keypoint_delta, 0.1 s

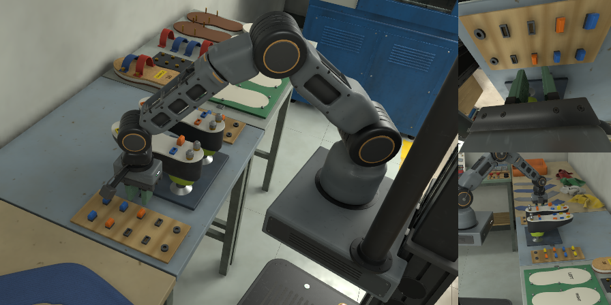R -136 741 687, 1 100 0, -95 1 31, 26. Base. Camera 830, 7 65 76, 99 -10 0

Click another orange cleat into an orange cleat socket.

R501524498497500497499500504 B500500500
